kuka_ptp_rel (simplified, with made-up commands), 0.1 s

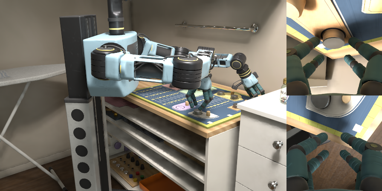R joints 86 14 -89 97 92 -89 108, 388 35 87, -11 5 -99, 90 -42 -12, 22, tips 19 -19 131, 19 19 131, -19 19 131, -19 -19 131. L joints 64 37 -62 64 47 -66 -50, 692 325 39, 51 13 -85, -25 97 0, 49, tips 19 32 131, 19 -33 131, -19 -28 130, -19 28 130. Torso joints 596. Base. Camera 367 -1126 506, -18 94 -31, 98 17 -4

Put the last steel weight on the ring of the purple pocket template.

R: GRIP(22.0)
L: GRIP(46.9)
